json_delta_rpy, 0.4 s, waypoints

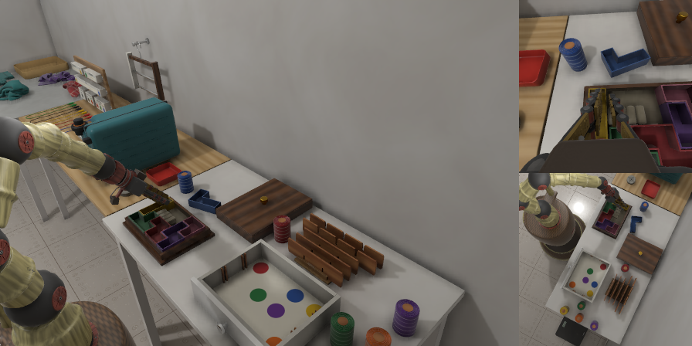R 543 256 68, 62 -6 -78, -11 -99 -1, 14. Base. Camera -39 -839 880, 60 60 -52, 68 -73 -6

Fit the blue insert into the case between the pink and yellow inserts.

{"arm": {"position": {"x": 14.6, "y": -11.1, "z": 48.7}, "rotation": {"roll": 0.0, "pitch": 0.0, "yaw": -10.6}, "grip": 0.15}, "base": {"forward": 0.2, "left": 0.2, "turn_left": 0.0}}
